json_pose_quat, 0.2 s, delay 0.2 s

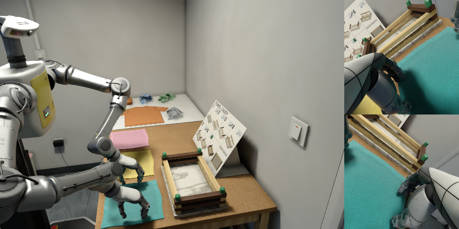R 463 -355 38, 0 0 -100, 100 0 0, 54, tips 13 16 134, 25 86 135, 6 86 136, -11 87 131. L 463 -155 37, 0 0 -100, -100 0 0, 55, tips 13 -15 134, 25 -86 136, 6 -86 136, -11 -87 132. Base. Camera 492 -1099 771, 17 90 -39, 98 -20 -2
{"right": {"position": [0.463, -0.355, 0.038], "rotation": [0.000, -0.707, -0.707, -0.001], "gripper": 0.054, "thumb": [0.013, 0.016, 0.134], "index": [0.025, 0.086, 0.135], "middle": [0.006, 0.086, 0.136], "ring": [-0.011, 0.087, 0.131]}, "left": {"position": [0.463, -0.155, 0.037], "rotation": [0.002, -0.707, 0.707, -0.001], "gripper": 0.055, "thumb": [0.013, -0.015, 0.134], "index": [0.025, -0.086, 0.136], "middle": [0.006, -0.086, 0.136], "ring": [-0.011, -0.087, 0.132]}, "base": [0.000, 0.000, 0.000]}

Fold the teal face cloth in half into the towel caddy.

{"right": {"position": [0.462, -0.355, 0.032], "gripper": 0.055, "thumb": [0.012, 0.015, 0.134]}, "left": {"position": [0.462, -0.156, 0.031], "thumb": [0.012, -0.015, 0.134]}}
